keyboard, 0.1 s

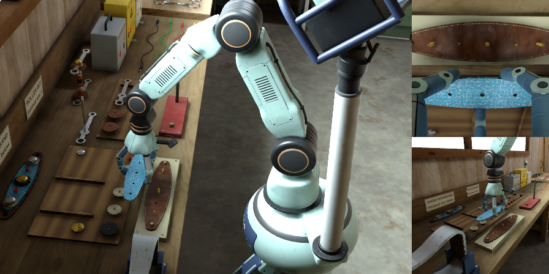R -112 1010 1201, 0 100 -3, -56 -2 -83, 71, tips 0 -42 147, 36 20 146, -40 23 147. Base. Camera 1090, 5 59 81, 100 -8 0

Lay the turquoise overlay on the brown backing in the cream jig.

> d10 f2 s4 x15
